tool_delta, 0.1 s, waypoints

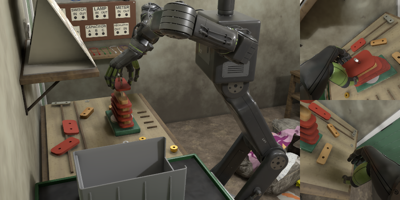R -102 512 1429, -1 100 0, -99 -1 -14, 44, tips 15 17 124, 21 77 126, 4 76 125, -12 77 122, -28 79 109. L -116 441 1185, 0 100 0, 96 0 28, 52, tips 15 -15 124, 21 -81 126, 4 -81 125, -13 -81 122, -27 -85 110. Base. Camera 630, 0 40 92, 100 1 0

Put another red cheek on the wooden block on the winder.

R500500499500501499501t500499500i500500500m500501500r500500500l501500500 L500500536500500500485t500488498i500507499m500503499r500502500l500500500 B500500500
